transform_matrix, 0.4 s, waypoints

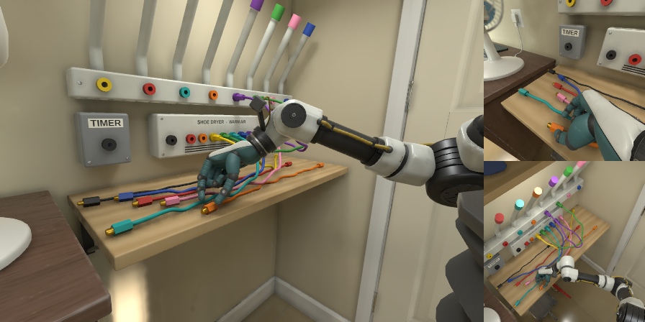R 497 -275 810, 7 55 -83, 99 -11 2, 15, tips 15 26 124, 15 67 126, 6 44 74, -9 40 66, -22 39 60. Base. Camera 258 113 979, 40 -90 -20, -91 -41 3
matrix: 0.080 0.994 0.073 0.497 0.826 -0.107 0.554 -0.275 0.558 0.016 -0.830 0.810; gripper: 0.015; thumb: 0.015 0.026 0.124; index: 0.015 0.067 0.126; middle: 0.006 0.044 0.074; ring: -0.009 0.040 0.066; little: -0.022 0.039 0.060
base: 0.000 0.000 0.000

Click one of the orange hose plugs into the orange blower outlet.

matrix: 0.063 0.998 0.030 0.494 0.775 -0.068 0.628 -0.274 0.628 -0.016 -0.778 0.810; gripper: 0.000; thumb: 0.016 0.036 0.121; index: 0.016 0.055 0.122; middle: 0.006 0.044 0.072; ring: -0.010 0.040 0.064; little: -0.021 0.039 0.058
base: 0.000 0.000 0.001
